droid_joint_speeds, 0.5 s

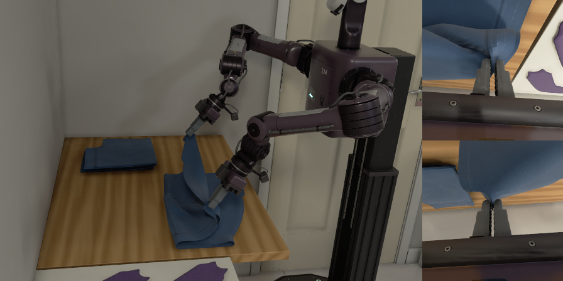R joints 101 47 -105 122 -66 -35 158, 532 -143 194, 64 3 -77, -3 100 1, 3. L joints 103 59 -121 118 -49 -30 140, 522 232 117, 54 -1 -84, 1 100 0, 6. Torso joints 738. Base. Camera 812 1459 813, -20 -91 -37, -98 20 6

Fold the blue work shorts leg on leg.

[-0.18, 0.41, -0.35, 0.39, 1.06, -0.68, -0.92, 0.98, -0.16, 0.23, -0.15, 0.21, 0.69, -0.51, -0.51, 0.94, 0.000, 0.000, 0.000, 0.000]
